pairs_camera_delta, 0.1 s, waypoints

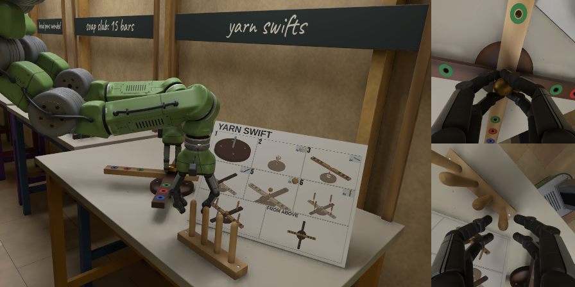R -54 154 825, -6 96 27, -100 -7 0, 37, tips 18 -26 146, 18 27 147, -18 26 147, -18 -26 147. L -147 81 1121, -6 96 27, 12 28 -95, 0, tips 24 1 142, 18 -14 147, -18 -2 145, -18 12 145. Base. Camera 470, 7 -96 -27

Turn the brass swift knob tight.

R: position x=+0 y=+0 z=+0 rotation rx=+0.0 ry=-0.4 rz=-0.3 grip=-1 thumb thumb_x=+0 thumb_y=+0 thumb_z=+0 index index_x=+0 index_y=-1 index_z=+0 middle middle_x=+0 middle_y=+0 middle_z=+0 ring ring_x=+0 ring_y=+0 ring_z=+0 | L: position x=+0 y=+0 z=-1 rotation rx=+0.0 ry=+0.9 rz=+0.3 thumb thumb_x=-6 thumb_y=+1 thumb_z=+0 index index_x=+0 index_y=+15 index_z=-6 middle middle_x=+0 middle_y=+5 middle_z=-4 ring ring_x=+0 ring_y=-11 ring_z=-5 | base forward=+0 left=+0 turn_left=+0.0
